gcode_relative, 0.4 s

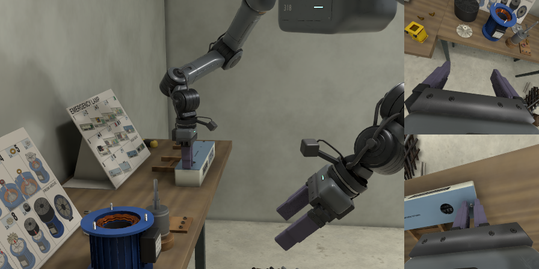R 295 -319 895, 0 0 -100, 61 79 0, 15. L 466 464 1012, 54 -48 -69, -58 -81 11, 94. Base. Camera 974 1170 1383, -43 -87 -23, -90 44 -2

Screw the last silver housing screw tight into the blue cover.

T1 G91 G1 X0.1 Y-0.2 Z0.5 A0.0 B0.0 C31.0 S15.4
